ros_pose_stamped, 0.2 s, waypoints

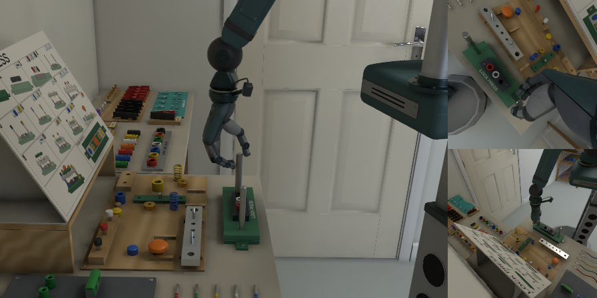R 259 412 106, -5 -60 -80, 7 80 -60, 26, tips 15 26 124, 24 67 125, 6 67 125. Base. Camera -768 759 558, 89 -27 -37, -28 -96 3
pose: {position: {x: 0.2593, y: 0.4118, z: 0.1056}, orientation: {x: -0.039, y: -0.948, z: 0.316, w: 0.013}}
gripper: {position: 0.0258}
thumb: {thumb_x: 0.0152, thumb_y: 0.0265, thumb_z: 0.1243}
index: {index_x: 0.0240, index_y: 0.0673, index_z: 0.1251}
middle: {middle_x: 0.0061, middle_y: 0.0673, middle_z: 0.1255}
base: {forward: 0.0000, left: 0.0000, turn_left: 0.000}

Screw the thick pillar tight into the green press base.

pose: {position: {x: 0.2582, y: 0.4106, z: 0.1054}, orientation: {x: 0.195, y: -0.928, z: 0.310, w: -0.065}}
gripper: {position: 0.0257}
thumb: {thumb_x: 0.0145, thumb_y: 0.0262, thumb_z: 0.1243}
index: {index_x: 0.0240, index_y: 0.0667, index_z: 0.1251}
base: {forward: 0.0001, left: 0.0000, turn_left: 0.000}
